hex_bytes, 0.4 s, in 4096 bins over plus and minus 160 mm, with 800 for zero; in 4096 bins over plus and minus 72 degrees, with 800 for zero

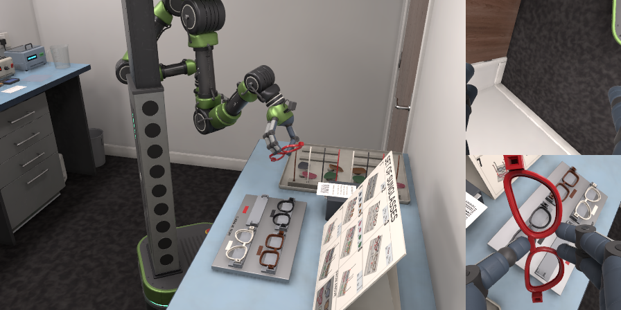R 140 561 1165, 1 68 -74, -87 -36 -33, 25, tips 0 -21 145, 12 20 147, -12 20 146. L -88 733 1971, 54 84 0, -84 54 -7, 126, tips 0 75 145, 12 -74 147, -12 -74 147. Base. Camera 1652, -1 44 90, 100 2 0

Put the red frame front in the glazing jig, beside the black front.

6C89DFADE846574A62EBE8008008008008008008008008008058017FE800800800000800800800800800800800800800800800800
